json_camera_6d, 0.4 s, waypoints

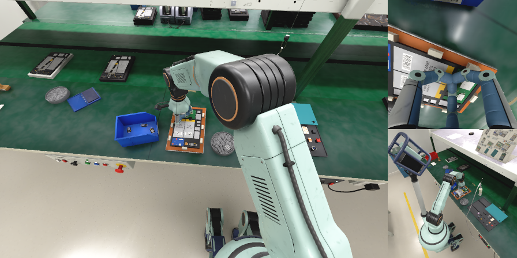R -63 -50 761, -1 52 85, 21 -83 51, 0, tips 0 -7 129, 6 3 129, -6 3 129. Base. Head 5 58. Camera 636, 0 -53 -85
{"arm": {"position": [-0.063, -0.050, 0.761], "rotation": [-0.977, -0.188, 0.104, 0.215, -0.832, 0.512], "gripper": 0.000, "thumb": [0.000, -0.007, 0.129], "index": [0.006, 0.003, 0.129], "middle": [-0.006, 0.003, 0.129]}, "base": [0.000, 0.000, 0.000], "head": [0.086, 1.012]}

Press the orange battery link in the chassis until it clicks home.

{"arm": {"position": [-0.063, -0.056, 0.750], "rotation": [-0.977, -0.182, 0.108, 0.212, -0.831, 0.514], "gripper": 0.014, "thumb": [0.000, -0.018, 0.133], "index": [0.015, 0.009, 0.132], "middle": [-0.015, 0.009, 0.133]}, "base": [0.000, 0.000, 0.000], "head": [0.086, 1.012]}
